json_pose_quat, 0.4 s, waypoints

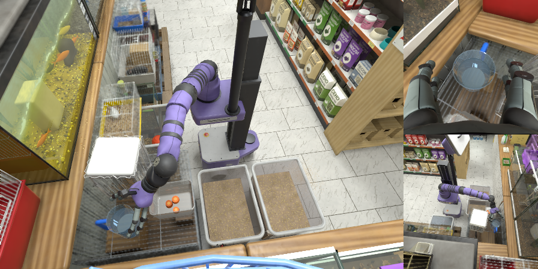R 462 716 1019, 69 35 -64, 45 -89 0, 126, tips 18 -74 147, 18 74 147, -18 74 146, -18 -74 147. Camera 203 967 1828, -6 -56 -83, -99 13 -2
{"arm": {"position": [0.462, 0.716, 1.019], "rotation": [0.098, -0.880, -0.209, -0.414], "gripper": 0.126, "thumb": [0.018, -0.074, 0.147], "index": [0.018, 0.074, 0.147], "middle": [-0.018, 0.074, 0.146], "ring": [-0.018, -0.074, 0.147]}}

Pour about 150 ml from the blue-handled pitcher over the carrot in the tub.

{"arm": {"position": [0.477, 0.714, 0.978], "rotation": [0.096, -0.881, -0.205, -0.415]}}
